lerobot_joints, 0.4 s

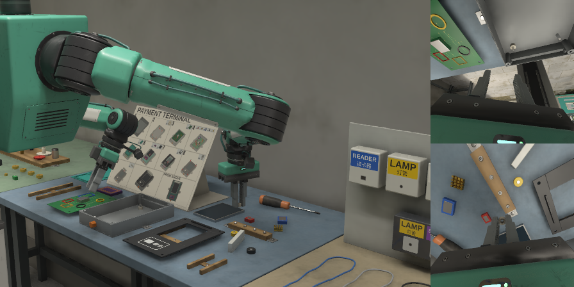R joints 66 48 -90 99 -110 74 -17, 559 -263 73, 1 0 -100, -94 33 -1, 13. L joints 54 29 -88 117 83 -100 62, 300 86 104, -47 14 -87, -44 -89 10, 45. Torso joints 784. Base. Camera -654 -1344 638, 70 68 -23, 70 -72 0
{"right_j1.pos": 65.7, "right_j2.pos": 48.3, "right_j3.pos": -90.4, "right_j4.pos": 99.1, "right_j5.pos": -110.0, "right_j6.pos": 73.9, "right_j7.pos": -17.2, "right_grip.pos": 12, "left_j1.pos": 53.9, "left_j2.pos": 29.1, "left_j3.pos": -87.6, "left_j4.pos": 117.4, "left_j5.pos": 83.1, "left_j6.pos": -99.8, "left_j7.pos": 62.4, "left_grip.pos": 41, "t1.pos": 784.4, "forward.pos": 0.0, "left.pos": 0.0, "turn_left.pos": 0.0}

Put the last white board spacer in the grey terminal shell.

{"right_j1.pos": 62.1, "right_j2.pos": 46.0, "right_j3.pos": -91.2, "right_j4.pos": 113.3, "right_j5.pos": -117.4, "right_j6.pos": 78.5, "right_j7.pos": 7.7, "right_grip.pos": 0, "left_j1.pos": 56.9, "left_j2.pos": 46.4, "left_j3.pos": -90.9, "left_j4.pos": 129.7, "left_j5.pos": 65.6, "left_j6.pos": -90.0, "left_j7.pos": 15.3, "left_grip.pos": 43, "t1.pos": 784.4, "forward.pos": 0.0, "left.pos": -0.1, "turn_left.pos": 0.0}
